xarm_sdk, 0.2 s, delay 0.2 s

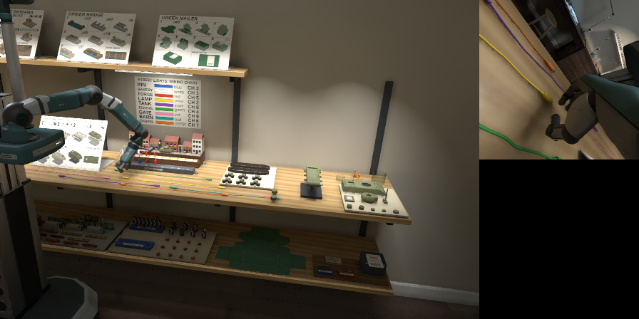R 321 400 30, -31 6 -95, -19 -98 1, 12, tips 17 27 107, 17 66 108, 6 43 74. Base. Camera 1208 -1369 822, -13 93 -35, 99 15 4
arm.set_servo_cartesian([320.9, 399.8, 30.3, 179.7, 18.2, -11.2])
arm.set_gripper_position(110)
arm.move_thumb(17.3, 27.4, 106.6)
arm.move_index(17.5, 66.1, 108.0)
arm.move_middle(6.1, 43.5, 73.9)
base.move(0.0, 0.0, 0.0)

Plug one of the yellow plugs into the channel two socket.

arm.set_servo_cartesian([333.2, 374.8, 3.0, 180.2, 20.0, -12.3])
arm.set_gripper_position(66)
arm.move_thumb(17.3, 30.4, 105.6)
arm.move_index(17.5, 63.1, 107.0)
arm.move_middle(6.1, 43.5, 74.1)
base.move(-0.1, 0.0, 0.0)
